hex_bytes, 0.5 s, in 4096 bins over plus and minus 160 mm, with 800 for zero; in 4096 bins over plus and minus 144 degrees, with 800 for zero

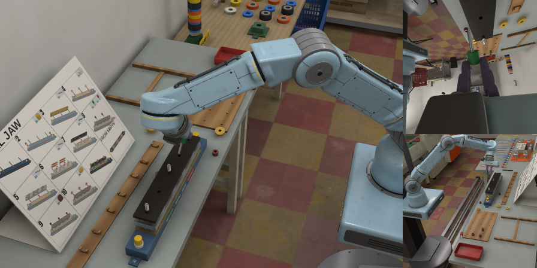R -40 818 935, 25 81 54, -91 0 41, 16. Base. Camera 1003, 0 66 75, 100 0 0

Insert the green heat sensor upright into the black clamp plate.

95E82B717754771742E12800800800
